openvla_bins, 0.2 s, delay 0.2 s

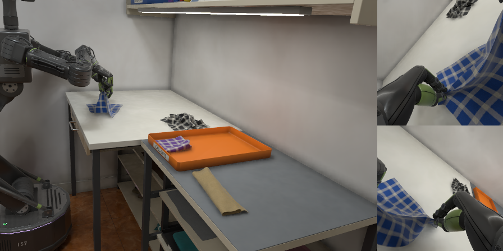R -451 -195 1748, -4 95 30, 96 -4 28, 0, tips 14 39 125, 24 49 125, 7 51 126, -10 43 56, -22 42 51. L -504 -170 1961, -6 95 31, -99 -2 -13, 0, tips 14 -38 126, 24 -51 126, 6 -53 126, -10 -42 56, -22 -42 51. Base. Camera 1318, 7 -95 -30

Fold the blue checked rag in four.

128 128 128 128 128 128 0 128 128 128 128 128 128 128 128 128 128 128 128 128 128 128 128 128 128 128 128 128 0 128 128 128 128 128 128 128 128 128 128 128 128 128 128 128 128 128 128
